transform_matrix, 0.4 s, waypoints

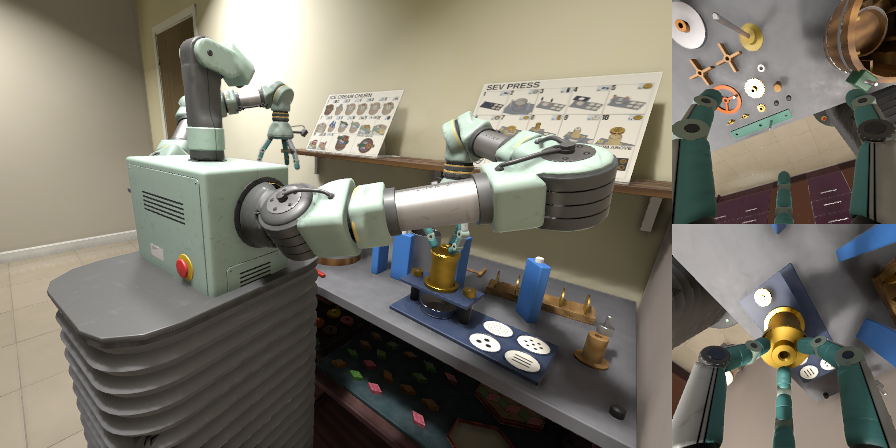R 375 -364 982, 0 0 -100, 29 -96 0, 36, tips 0 -26 146, 22 13 146, -22 13 146. L 502 308 1095, 0 0 -100, 0 -100 0, 142, tips 0 82 147, 71 -41 147, -71 -41 147. Base. Camera -304 -548 1213, 77 57 -28, 60 -80 4
right matrix: 0.958 0.287 -0.004 0.375 0.287 -0.958 0.003 -0.364 -0.003 -0.004 -1.000 0.982; gripper: 0.036; thumb: 0.000 -0.026 0.146; index: 0.022 0.013 0.146; middle: -0.022 0.013 0.146
left matrix: 1.000 0.000 -0.002 0.502 0.000 -1.000 0.000 0.308 -0.002 0.000 -1.000 1.095; gripper: 0.142; thumb: 0.000 0.082 0.147; index: 0.071 -0.041 0.147; middle: -0.071 -0.041 0.147
base: 0.000 0.000 0.000

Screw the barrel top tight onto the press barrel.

right matrix: 0.341 0.940 -0.002 0.376 0.940 -0.341 0.002 -0.365 0.001 -0.003 -1.000 0.982
left matrix: 1.000 0.000 -0.002 0.502 0.000 -1.000 0.000 0.308 -0.002 0.000 -1.000 1.094
